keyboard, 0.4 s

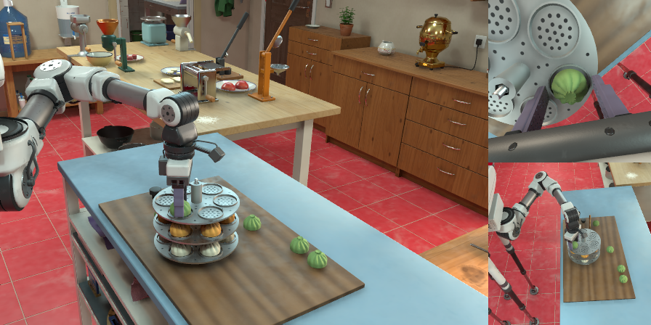R -125 543 994, 0 100 -1, 2 -1 -100, 60. Base. Camera 706, 1 40 92, 100 -4 0

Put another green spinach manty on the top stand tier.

> d53 r39
